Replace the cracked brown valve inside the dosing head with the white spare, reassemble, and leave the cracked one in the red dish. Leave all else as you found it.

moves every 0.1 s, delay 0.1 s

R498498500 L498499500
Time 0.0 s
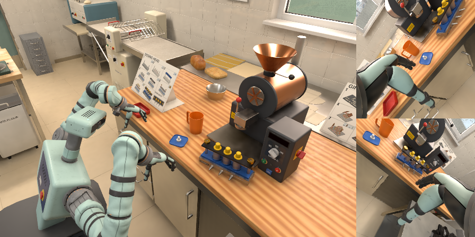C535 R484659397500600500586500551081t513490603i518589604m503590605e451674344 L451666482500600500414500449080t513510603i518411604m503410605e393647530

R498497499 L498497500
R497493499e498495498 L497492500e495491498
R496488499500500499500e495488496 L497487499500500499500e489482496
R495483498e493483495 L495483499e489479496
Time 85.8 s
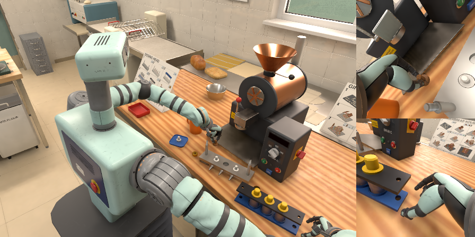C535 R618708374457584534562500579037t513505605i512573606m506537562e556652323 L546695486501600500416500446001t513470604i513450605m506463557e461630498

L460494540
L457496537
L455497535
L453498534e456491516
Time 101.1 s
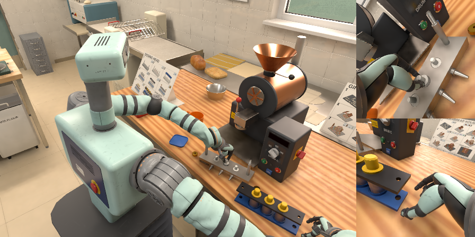C535 R618708373457584534562500579037t513505605i512573606m506537562e556652323 L558703456500600501416500446001t512472605i513452606m505463556e474639479

L498501501
L497501500t502492498
L498502500
L498502500
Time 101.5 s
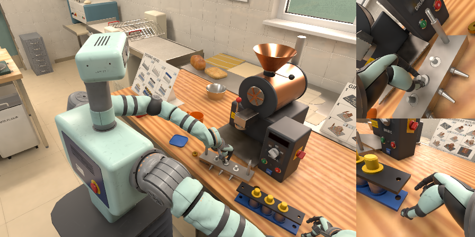C535 R618708374457584534562500579037t513505605i512573606m506537562e556652323 L558704456500600501416500446001t513472605i513452606m505463556e474640479

hold
L498499500t501494498i501506498
L499499500t500498499i500502499
Lt500501500i500499500
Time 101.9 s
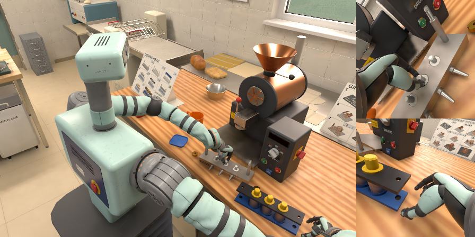C535 R618708373457584534562500579037t513505605i512573606m506537562e556652323 L557705456500600501416500446001t513472605i513452606m505463556e474640478

Lt500501500i500499500
Lt500502500i500498500
Lt500503500i500498500
Lt500505500i499493500m500500501
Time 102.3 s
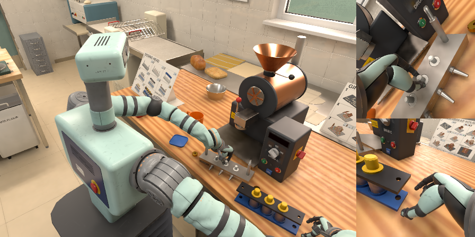C535 R618708373457584534562500579037t513505605i512573606m506537562e556652323 L558705456500600501416500446004t513474605i513450606m505463556e474640478

Lt500508500i499490499m500500502
Lt500505500i500493499m500499503
Lm500499503
Lm500499503
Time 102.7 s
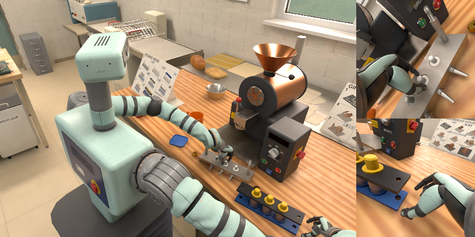C535 R618708373457584534562500579037t513505605i512573606m506537562e556652323 L558705456500600501416500446015t513480605i513441605m505463558e474640478

L498498500i500499500m500500502
L498494500
L498489498499500499500m500500501
L499486492497498497500m500500501
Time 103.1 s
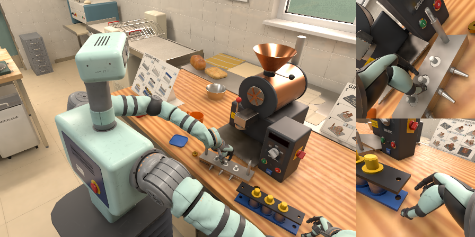C535 R618708374457584534562500579037t513505605i512573606m506537562e556652323 L558703456500600500416500446016t513481605i513440605m505463561e474640479

L499486482494496495500t500502500i500498500
L498493465489492490500t500508500i500493500
L498502451484487485500t500512500i500489500m500501501e500518488
L498508445481486483500
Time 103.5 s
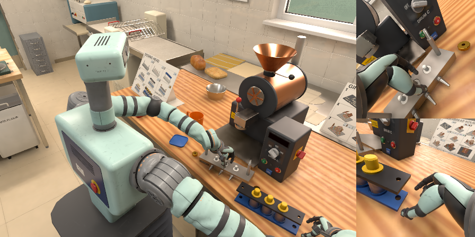C535 R618708374457584534562500579037t513505605i512573606m506537562e556652323 L558700444513598488422502438022t513485605i513436605m505463562e474641478

L498512446482486483500
L499516455484488485500e500526474
L501518467487491488500e500519476
L501511482493495493500e500513484
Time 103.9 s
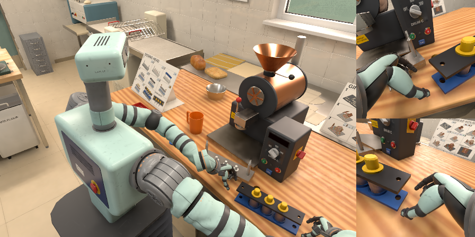C535 R618708373457584534562500579037t513505605i512573606m506537562e556652323 L559706422538587468436500423033t513493605i513429605m505464562e473653469

L499503495498498497500e500505494
hold
hold
hold
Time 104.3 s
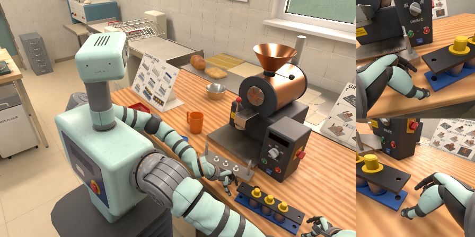C535 R618708374457584534562500579037t513505605i512573606m506537562e556652323 L559708419543584466438500421034t513493605i513429605m505464562e473656465

hold
R496500501 L500500499
R494502502 L502502497
R492505504 L505506495
R490507507 L508509493
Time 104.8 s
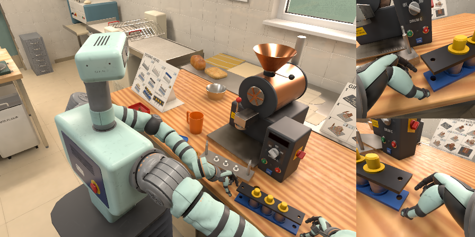C535 R617709374457584534562500579037t513505605i512573606m506537562e555652323 L560709418543584466438500421034t513493605i513429605m505464562e473656464

R489507508 L509508492
R489507507 L508506493
R492504505 L505504495500500500500
R494501503 L503502497
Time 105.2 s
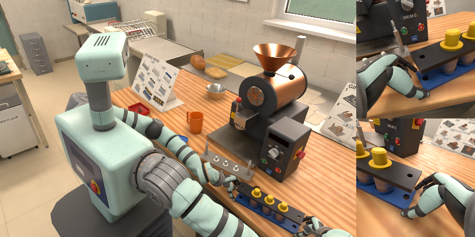C535 R613713377457584534562500579037t513505605i512573606m506537562e553655321 L564713415543584466438500421034t513493605i513429605m505464562e475657457

R495500502 L501500498
Rt500502500i500499500 L500499499t500499499
R498499501t500511500i501489500m500500499
Rt501520498i502480498m500500497
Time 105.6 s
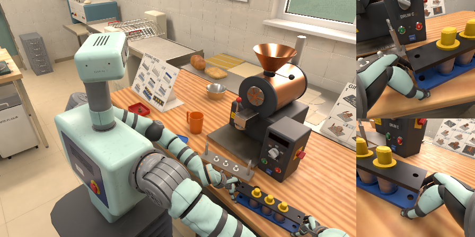C535 R612714378457584534562500579037t513506605i513573606m506537562e553655321 L565714414543584466438500421035t513494605i513428605m505464562e476657454

Rt501522497i502479497 L499499500
Rt501517498i501485498m500500497 L499499500i500503500
Rt501525496i502477496m500500497 Li500508500
Rt501530493i502472493 Li500512500
Rt502532492i503470492m500500497 Lt500493501i500505500
Lt501480498i501514498m500500498
